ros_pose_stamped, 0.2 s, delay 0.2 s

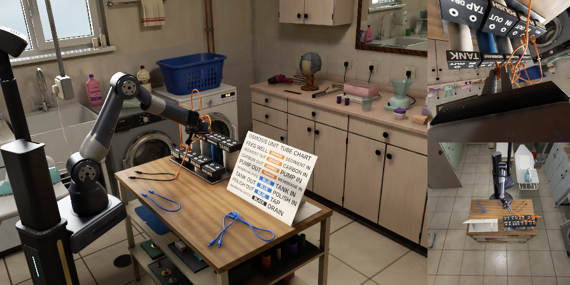R 656 -170 244, 74 27 -61, -33 94 0, 12. Base. Camera -859 -1200 935, 78 50 -37, 51 -86 -6
pose: {position: {x: 0.6559, y: -0.1704, z: 0.2442}, orientation: {x: -0.152, y: 0.886, z: 0.076, w: 0.433}}
gripper: {position: 0.0123}
base: {forward: 0.0000, left: 0.0000, turn_left: 0.000}

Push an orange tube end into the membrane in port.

pose: {position: {x: 0.7551, y: -0.1677, z: 0.2383}, orientation: {x: -0.165, y: 0.883, z: 0.084, w: 0.431}}
gripper: {position: 0.0000}
